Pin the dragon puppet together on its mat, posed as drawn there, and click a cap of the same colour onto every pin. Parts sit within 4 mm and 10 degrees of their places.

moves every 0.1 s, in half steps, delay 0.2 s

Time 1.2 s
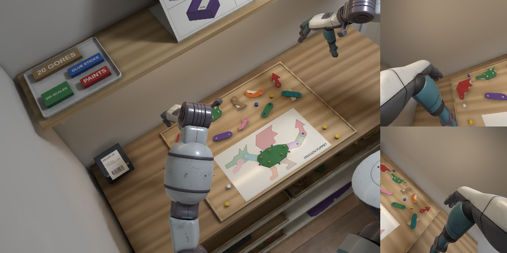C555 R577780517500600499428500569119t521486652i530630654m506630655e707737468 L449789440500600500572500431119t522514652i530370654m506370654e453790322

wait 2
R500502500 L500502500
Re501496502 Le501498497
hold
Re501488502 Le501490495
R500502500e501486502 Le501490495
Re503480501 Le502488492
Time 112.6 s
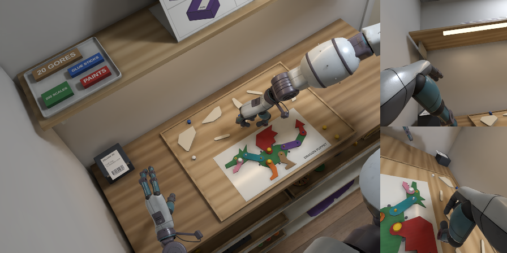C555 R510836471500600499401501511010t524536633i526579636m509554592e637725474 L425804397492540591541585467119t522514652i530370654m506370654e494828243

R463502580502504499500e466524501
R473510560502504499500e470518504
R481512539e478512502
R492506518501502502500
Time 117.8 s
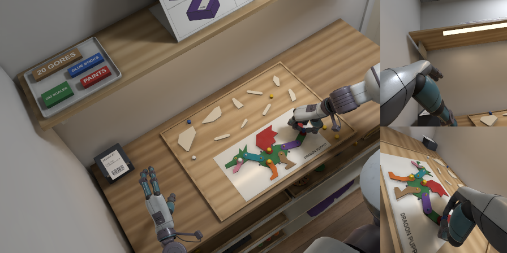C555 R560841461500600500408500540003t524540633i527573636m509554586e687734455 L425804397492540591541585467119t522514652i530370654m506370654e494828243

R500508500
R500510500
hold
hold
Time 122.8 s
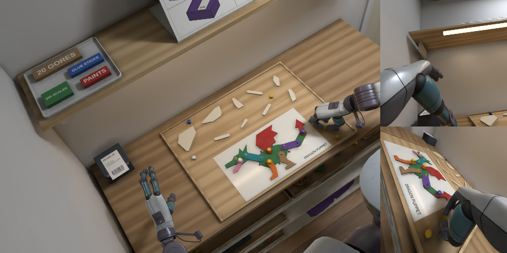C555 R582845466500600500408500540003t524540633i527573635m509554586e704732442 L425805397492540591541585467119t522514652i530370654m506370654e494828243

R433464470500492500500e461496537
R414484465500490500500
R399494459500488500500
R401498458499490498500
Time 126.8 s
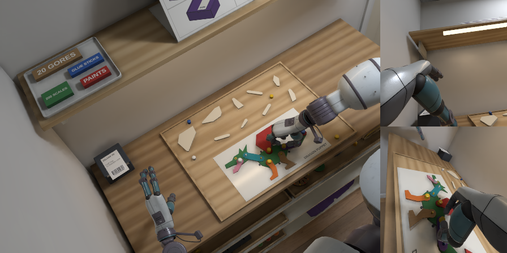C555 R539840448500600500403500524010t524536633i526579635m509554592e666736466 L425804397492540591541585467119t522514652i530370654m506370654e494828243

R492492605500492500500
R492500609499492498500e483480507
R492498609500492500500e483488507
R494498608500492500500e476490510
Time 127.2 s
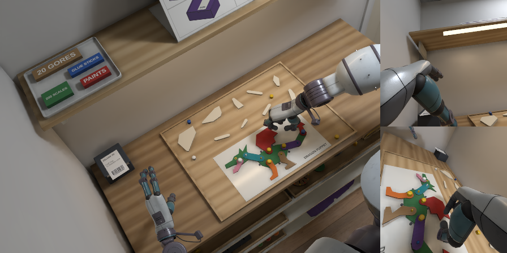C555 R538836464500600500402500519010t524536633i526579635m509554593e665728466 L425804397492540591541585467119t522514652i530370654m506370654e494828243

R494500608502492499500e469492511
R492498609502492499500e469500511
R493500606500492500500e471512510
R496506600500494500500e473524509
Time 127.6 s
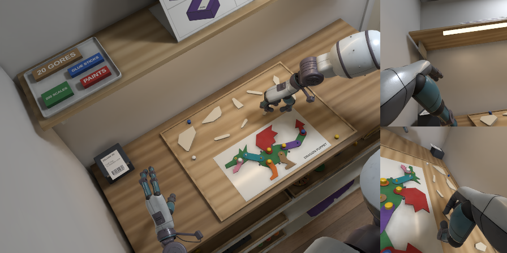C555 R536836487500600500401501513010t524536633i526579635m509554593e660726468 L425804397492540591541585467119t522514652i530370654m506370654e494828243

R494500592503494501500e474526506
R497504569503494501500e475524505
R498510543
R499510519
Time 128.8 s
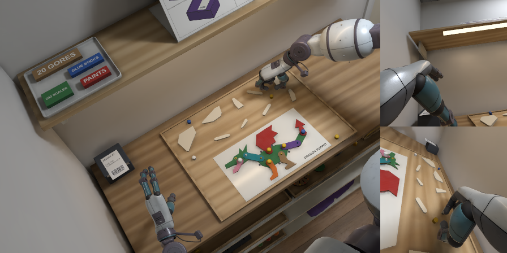C555 R534837514500600500400500507010t524536633i526579635m509554593e652733471 L425804397492540591541585467119t522514652i530370654m506370654e494828243

R498542492500498500500
R498542497
R500528500500500500500t500501500i500498500
R500512500t500505500i500495500
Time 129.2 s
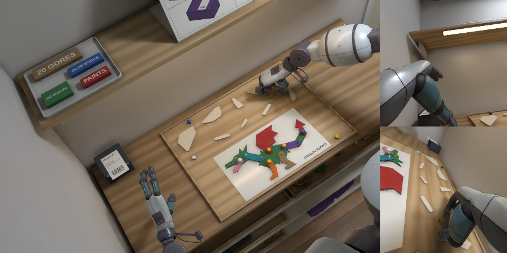C555 R534844511500600500400500506010t524536633i526579635m509554593e651735471 L425805397492540591541585467119t522514652i530370654m506370654e494828243

R501504497
Ri501495500
Rt500502500i501495500
Rt500498499i500499499
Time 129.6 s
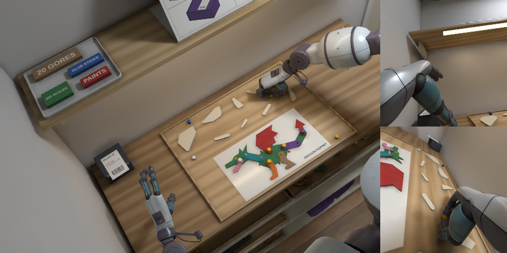C555 R534847511500600500400500506004t524540633i526575636m509554593e650737471 L425804397492540591541585467119t522514652i530370654m506370654e494828243

Rt500499499i500499499m500500497
Rt500503499i500498499m500499496
Rm500499496
Rm500500496
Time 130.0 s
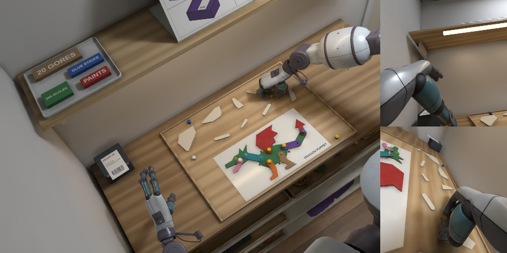C555 R534847511500600500400500506004t524539633i527573635m509554591e650737471 L425804397492540591541585467119t522514652i530370654m506370654e494828243

hold
R500498500m500501498
R499484498e501486502
R499466494e505476501
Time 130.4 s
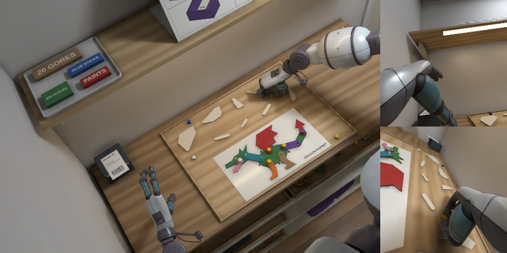C555 R534847511500600500400500506003t524541633i527573636m509554587e650737471 L425804397492540591541585467119t522514652i530370654m506370654e494828243

R493452472500498500500e513468499
R484450442500496500500e515464498
R478466415500494500500e506466499
R473484400500492500500e498472501
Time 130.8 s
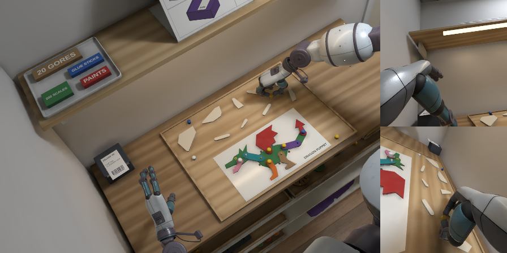C555 R533839507500600500400500505003t524541633i527573636m509554586e652733471 L425804397492540591541585467119t522514652i530370654m506370654e494828243

R471498392499492498500e486478504
R471504392497492499500
R469498393498492501500e494506501
R473500391498492501500e492516502
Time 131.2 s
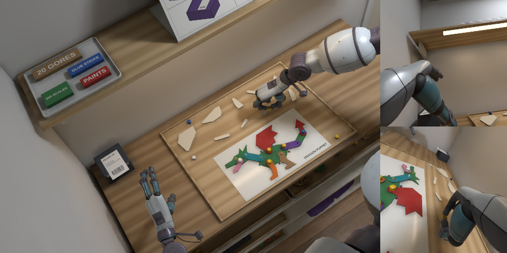C555 R528837486501600501400501500003t524541633i527573636m509554586e652727471 L425805397492540591541585467119t522514652i530370654m506370654e495828243

R475502390498494501500e484514505
R471500392500494500500
R471500392500492500500
R472502393497492499500
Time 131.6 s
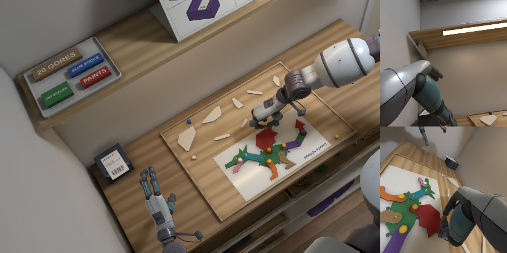C555 R522836463500600500400500495003t524541633i527573636m509554586e649728472 L425804397492540591541585467119t522514652i530370654m506370654e494828243

R473506400497494499500
R476510412498494501500e465526504
R486520441e473522502
R493524469
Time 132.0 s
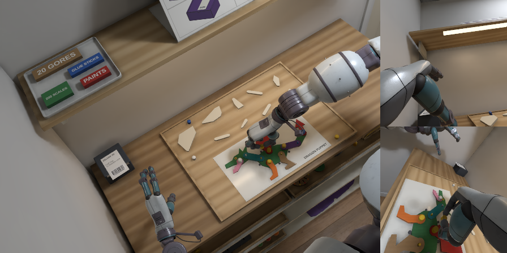C555 R516837442501600500400501491003t524541633i527573636m509554586e643733473 L425804397492540591541585467119t522514652i530370654m506370654e494828243

R498520489500498500500
hold
hold
hold
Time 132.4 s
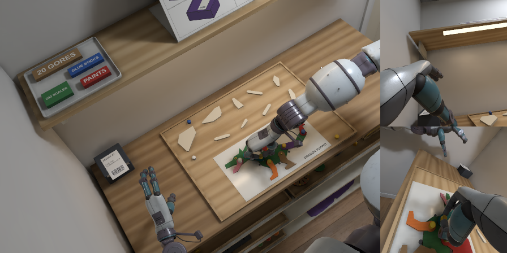C555 R515841435500600500401500489003t524541633i527573636m509554586e639737473 L425805397492540591541585467119t522514652i530370654m506370654e494828243

R503502501
R503504501
R501504502
R501506502
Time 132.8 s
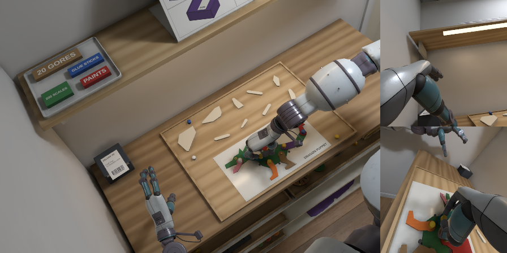C555 R515841436500600500401500489003t524541633i527573636m509554586e639737473 L425804397492540591541585467119t522514652i530370654m506370654e494828243

R500508500t501502499m500500499
R500510500
hold
hold
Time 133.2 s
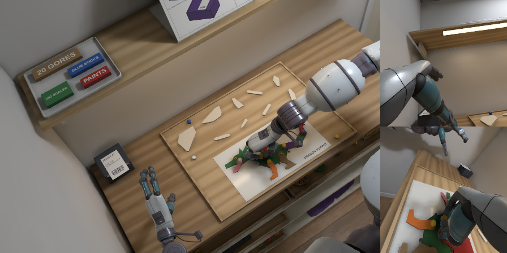C555 R515842436500600500401500488003t524541633i527573636m509555586e639738473 L425804397492540591541585467119t522514652i530370654m506370654e494828243

hold
hold
R500504500
R500506500
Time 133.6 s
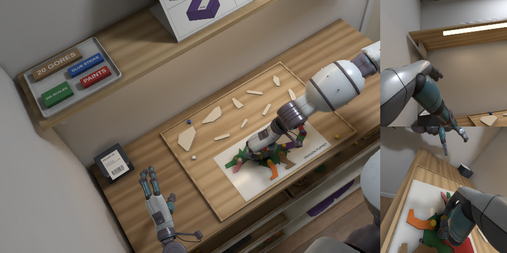C555 R515843436500600500401500488003t524541633i527573636m509554585e639738473 L425804397492540591541585467119t522514652i530370654m506370654e494828243

Rt500501500i500499500
R500500500t500499500i500501500
hold
Rt500499500i500501500
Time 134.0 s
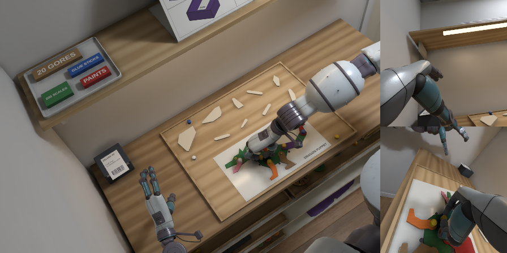C555 R515844436500600500401500488003t524540633i527573636m509554585e639739473 L425804397492540591541585467119t522514652i530370654m506370654e494828243

Rt500499500i500501500
Rt500496500i499503500
Rt500496500i499504500
Rt500498500i499504500m500500503
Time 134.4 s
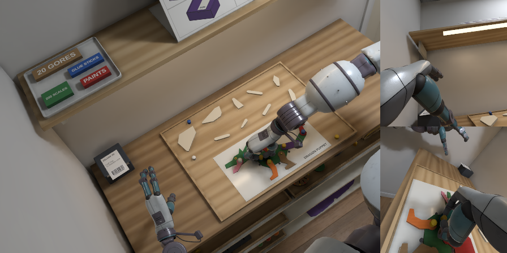C555 R515843436500600500401500488006t524539633i527575636m509554585e639738473 L425804397492540591541585467119t522514652i530370654m506370654e494828243

R500496500m500500505
R500484500t500501500i500501499m500500506
R494470501500502500500
R467464503500508500500m500500503
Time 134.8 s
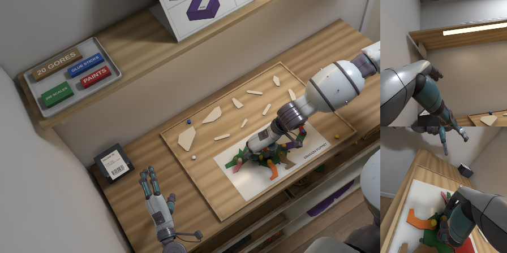C555 R515843436500600500401500488010t524536633i526579636m509554589e639738473 L425804397492540591541585467119t522514652i530370654m506370654e494828243

R437468507500514500500
R410482513500520500500e425510507
R398494516500526500500e412520505
R393498515500528500500e406526502
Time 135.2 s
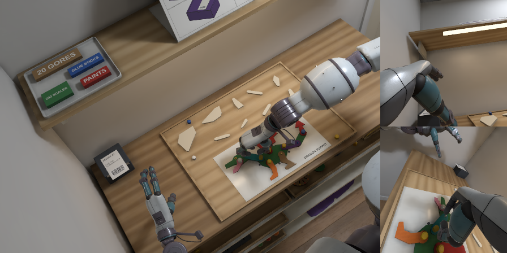C555 R507836437500600500400500496010t524537633i526579635m509554593e635737474 L425804397492540591541585467119t522514652i530370654m506370654e495828243

R394500514501528502500e407530496
R395498515501528502500
R395498515501528502500
R395502515503528501500
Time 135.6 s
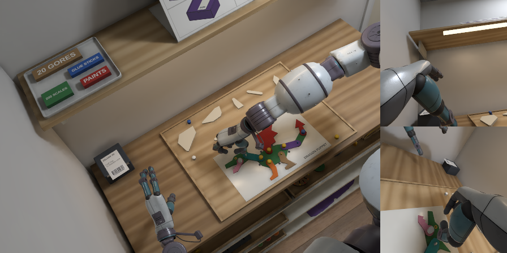C555 R485836440501600499401501515010t524537633i526579635m509554593e615741474 L425804397492540591541585467119t522514652i530370654m506370654e494828243

R395502515503528501500e402522479
R401502514501528502500e407516476
R412502512501526502500
R436508510503522501500
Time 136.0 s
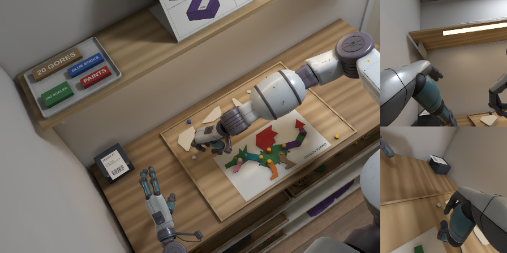C555 R463836443501600499406501535010t524537633i526579635m509554593e595747470 L425804397492540591541585467119t522514652i530370654m506370654e494828243

R457510507503514501500
R480508505
R495504503501502502500
R503502501501502502500
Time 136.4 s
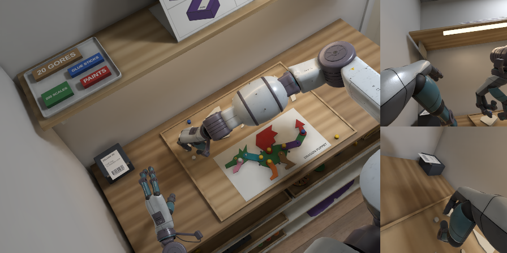C555 R450837445501600499412501547010t524537633i526579635m509554593e581750466 L425805397492540591541585467119t522514652i530370654m506370654e494828243

hold
R500500500
R497500499
R495506491
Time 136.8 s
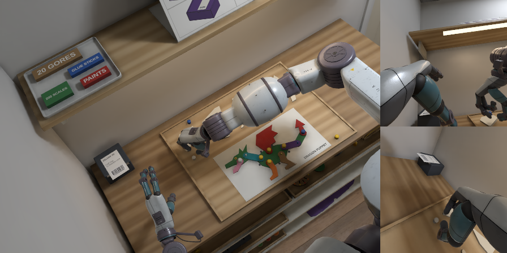C555 R450838445500600500412500548010t524537633i526579635m509554593e581750465 L425804397492540591541585467119t522514652i530370654m506370654e494828243

R493512483
R494528485
R496538493e490518492
R499538498e494516494
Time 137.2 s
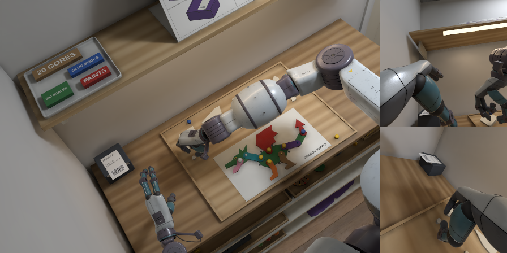C555 R449839442500600500412500548010t524537633i526579635m509554593e580752465 L425804397492540591541585467119t522514652i530370654m506370654e494828243

R500526500t500501500i500499500e498510497
Rt500504500i500495500
R499502498t500504500
Rt500504500i501495500
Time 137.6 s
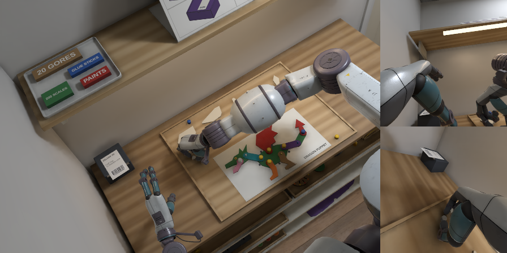C555 R449846442500600500412500548009t524537633i526579635m509554593e578755463 L425805397492540591541585467119t522514652i530370654m506370654e494828243

Ri501495500
Rt500499500i500500501
Rt500500499i500499499m500500499
Rm500500496
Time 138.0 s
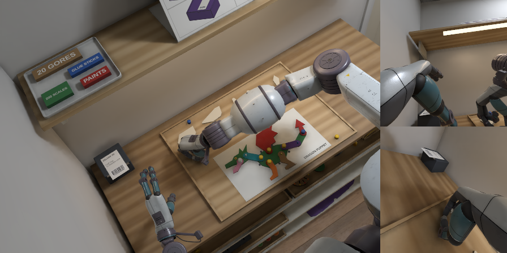C555 R449846442500600500412500548003t524541633i527573636m509554593e578755463 L425804397492540591541585467119t522514652i530370654m506370654e494828243

Rt500502499i500497499
Rm500500496
Ri500498500m500500497
R500498500m500500497
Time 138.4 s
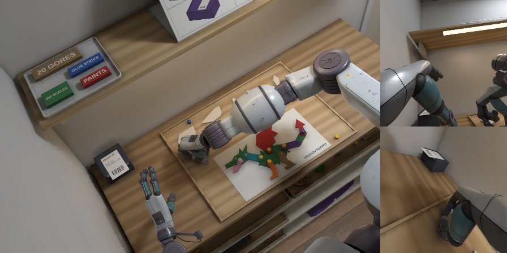C555 R449846442500600500412500548003t524540633i527573635m509554589e578755463 L425804397492540591541585467119t522514652i530370654m506370654e494828243

R500484500
R506466499t501503500
R528452497500504500500
R556450497500510500500
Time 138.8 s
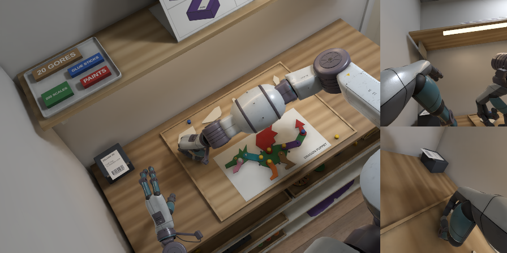C555 R449844442500600500412500548003t524541633i527573635m509554586e578755463 L425805397492540591541585467119t522514652i530370654m506370654e494828243

R585466499500512500500e569480527
R603484497500514500500e580486525
R610498498499514498500e587496521
R611502495499514498500e587502518
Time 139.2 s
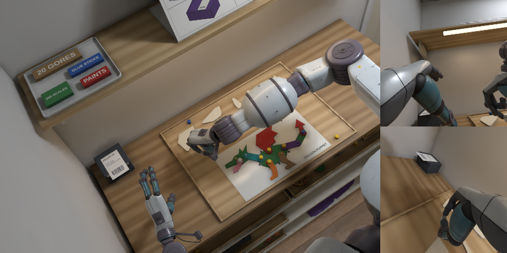C555 R462835441499600501416499554002t524541633i527573636m509554586e588750468 L425804397492539592541585467119t522514652i530370654m506370654e495828243

R611502495499514498500e588502515
R611504495499516498500e587502509
R603506497499516498500e582502505
R590512498499512498500e570504501
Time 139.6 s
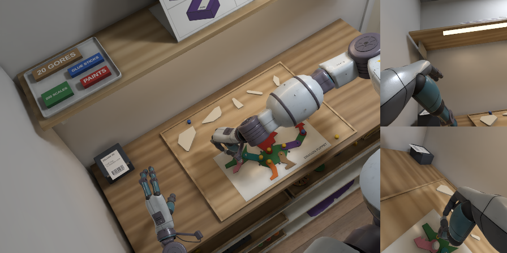C555 R485835441499600500422499562002t524541633i527573636m509554586e606750472 L425805397492540591541585467119t522514652i530370654m506370654e494828243

R561526497499508498500e544512500
R530526499501506497500e518512499
R509520499
hold
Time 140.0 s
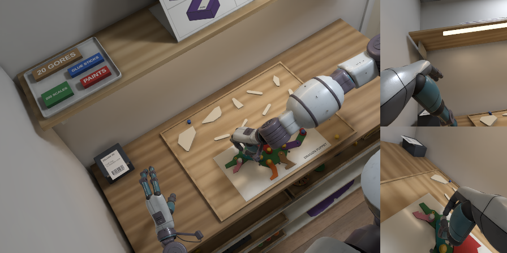C555 R501838440499600500427499568002t524541633i527573636m509554586e621752472 L425804397492540591541585467119t522514652i530370654m506370654e494828243

hold
hold
R501502502
R500504500
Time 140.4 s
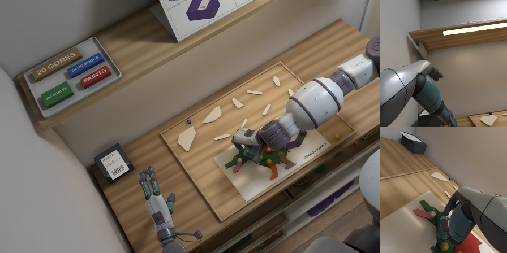C555 R502840440500600500428500569002t524541633i527573636m509554586e621753472 L425804397492540591541585467119t522514652i530370654m506370654e494828243

R500508500
R500510500
R500510500
R500510500
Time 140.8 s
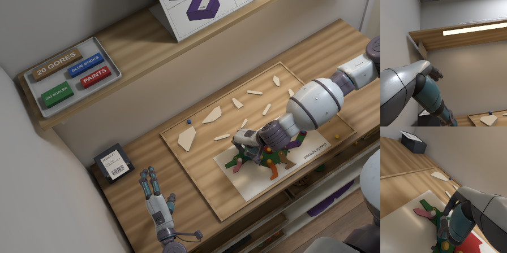C555 R502841440500600500428500569002t524541633i527573636m509554586e621753472 L425804397492540591541585467119t522514652i530370654m506370654e494828243

hold
hold
hold
R500502500
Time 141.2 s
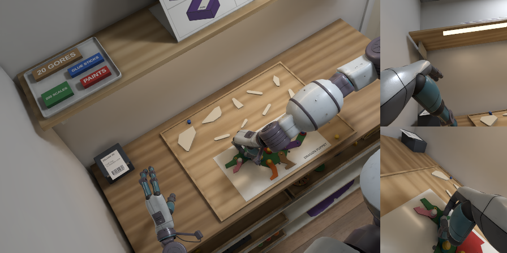C555 R502843440500600500428500569002t524541633i527573636m509554586e621754472 L425804397492540591541585467119t522514652i530370654m506370654e494828243

R500504500t500501499
Rt500501500i500499500
Rt500499500i500501500
R500500500
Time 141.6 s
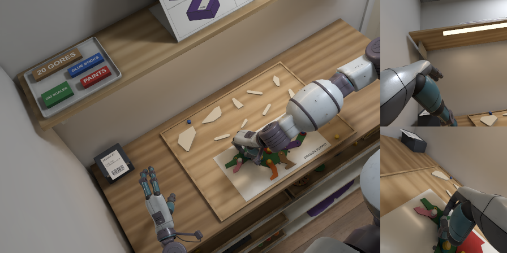C555 R502843440500600500428500569002t524541633i527573636m509554586e621755472 L425804397492540591541585467119t522514652i530370654m506370654e494828243

Rt500499500i500501500
Rt500498500i500501500
Rt500496500i499504500
Rt500495500i499506500m500500502
Rt500497500m500500504
R500498500t500499500m500500505
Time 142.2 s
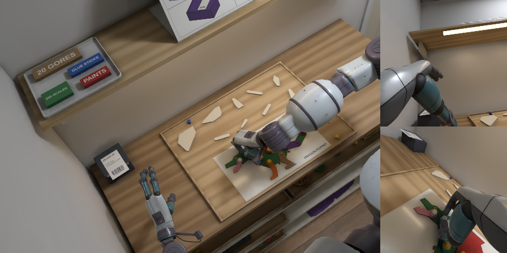C555 R502843440500600500428500569006t524538633i526575636m509554586e621755472 L425804397492540591541585467119t522514652i530370654m506370654e494828243

R500486500t500501500m500500504
R497474502500498500500m500500503
R481466516500492500500e497472506
R463468531500484500500e490466506
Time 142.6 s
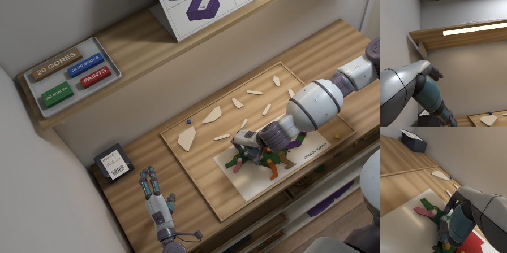C555 R502842440500600500428500569011t524536633i526580636m509554591e621754472 L425804397492540591541585467119t522514652i530370654m506370654e494828243

R442478548500474500500e481466507
R431490557500466500500e473470505
R427500561500464500500e465474504
R425496562498464501500e460474503
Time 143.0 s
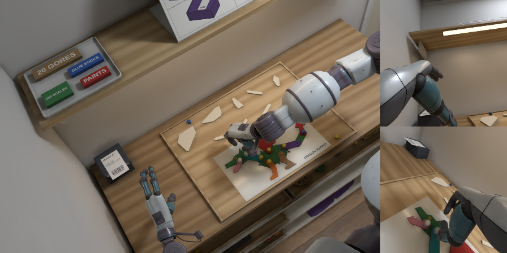C555 R495836446500600501420500560010t524537633i526580636m509554592e619748473 L425804397492539592541585467119t522514652i530370654m506370654e494828243

R425498562498464501500e452474501
R425500562499464503500e443472498
R425500562501464502500
R427500561501464502500
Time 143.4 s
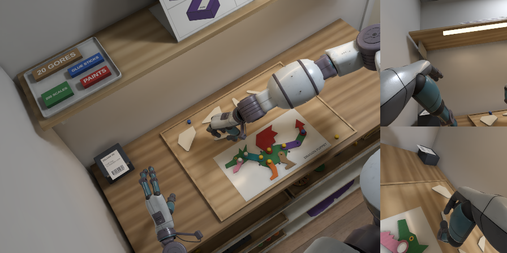C555 R479836459501600500407501538010t524537633i526580636m509554592e610742473 L425805397492540591541585467119t522514652i530370654m506370654e494828243

R429498560501466502500
R432498558501468502500
R436500556501470502500
R436502556500470500500
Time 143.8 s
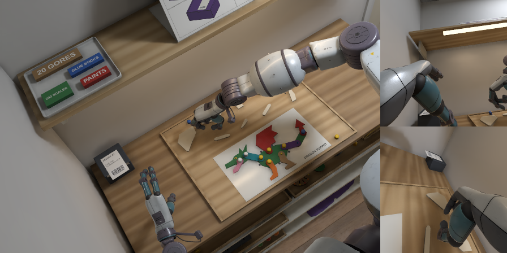C555 R464836471501600500401501513010t524537633i526580636m509554592e596738472 L425804397492540591541585467119t522514652i530370654m506370654e494828243

R437502555500468500500
R440504552501464502500
R453508542503468501500
R466510529503478501500
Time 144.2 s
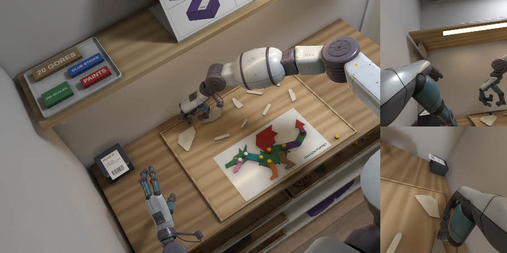C555 R450836483501600499401501490010t524537633i526580636m509554592e581748466 L425804397492540591541585467119t522514652i530370654m506370654e494828242

R481508516503486501500
hold
hold
hold
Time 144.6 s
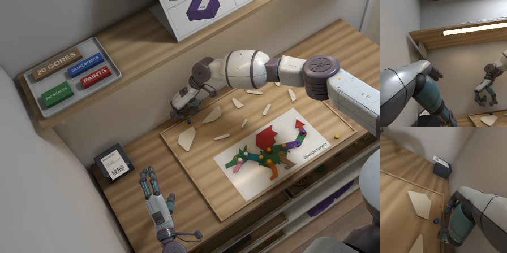C555 R442837489500600499404500472010t524537633i526580636m509554592e567756458 L425804397492540591541585467119t522514652i530370654m506370654e494828243

hold
R500508493
R503514485
R504530486e503508498
